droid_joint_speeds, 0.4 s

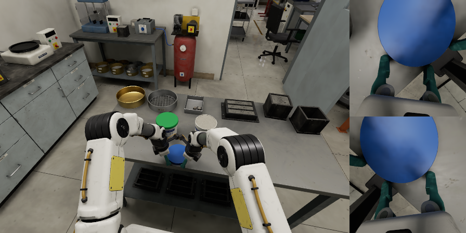R joints -20 58 4 81 7 33 -47, 520 44 834, 8 17 -98, 89 -45 0, 72. L joints 19 55 22 93 -15 31 -57, 521 155 834, 9 -17 -98, -89 -45 0, 72. Torso joints 672. Camera 26 17 1581, 72 14 -68, 19 -98 0

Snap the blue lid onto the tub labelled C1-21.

[-0.03, -0.07, -0.01, -0.02, 0.00, 0.07, 0.06, 0.00, -0.05, -0.09, 0.02, 0.00, 0.04, 0.07, 0.08, 0.00, 0.000]
